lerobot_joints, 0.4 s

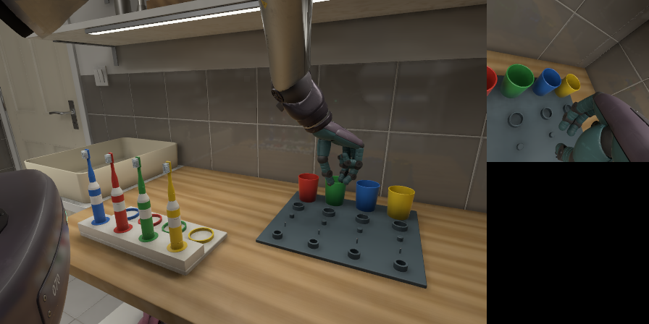R joints 3 57 38 85 90 -48 -89, 654 158 131, -1 -9 -100, 97 -23 1, 17, tips 15 31 124, 24 63 125, 6 63 125, -10 40 66, -21 39 60. Torso joints 763. Base. Camera 196 -241 351, 46 84 -29, 87 -49 -3
{"j1.pos": 3.4, "j2.pos": 56.6, "j3.pos": 38.3, "j4.pos": 84.9, "j5.pos": 90.2, "j6.pos": -48.5, "j7.pos": -88.6, "grip.pos": 18, "thumb_x.pos": 15.0, "thumb_y.pos": 30.9, "thumb_z.pos": 123.9, "index_x.pos": 23.9, "index_y.pos": 62.9, "index_z.pos": 125.0, "middle_x.pos": 6.1, "middle_y.pos": 63.1, "middle_z.pos": 124.7, "ring_x.pos": -10.1, "ring_y.pos": 40.2, "ring_z.pos": 65.8, "little_x.pos": -21.4, "little_y.pos": 39.0, "little_z.pos": 59.6, "t1.pos": 762.6, "forward.pos": 0.0, "left.pos": 0.0, "turn_left.pos": 0.0}

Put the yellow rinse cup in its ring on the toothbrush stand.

{"j1.pos": 7.5, "j2.pos": 69.7, "j3.pos": 43.3, "j4.pos": 60.3, "j5.pos": 97.5, "j6.pos": -41.2, "j7.pos": -127.1, "grip.pos": 19, "thumb_x.pos": 15.2, "thumb_y.pos": 29.9, "thumb_z.pos": 123.7, "index_x.pos": 24.0, "index_y.pos": 63.2, "index_z.pos": 125.1, "middle_x.pos": 6.1, "middle_y.pos": 63.4, "middle_z.pos": 124.8, "ring_x.pos": -10.1, "ring_y.pos": 40.2, "ring_z.pos": 65.8, "little_x.pos": -21.1, "little_y.pos": 39.0, "little_z.pos": 59.7, "t1.pos": 762.6, "forward.pos": 0.1, "left.pos": 0.1, "turn_left.pos": 0.0}
